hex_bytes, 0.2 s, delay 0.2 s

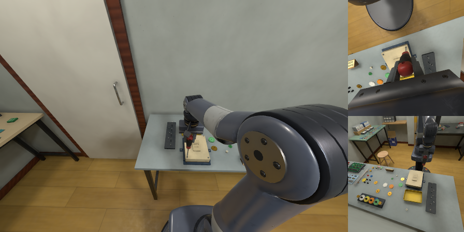R 80 482 384, 1 100 0, -100 1 4, 31. Base. Camera 1505, 0 64 77, 100 0 0

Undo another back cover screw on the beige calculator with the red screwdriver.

7FB7FD7927ED802985CD3800800800
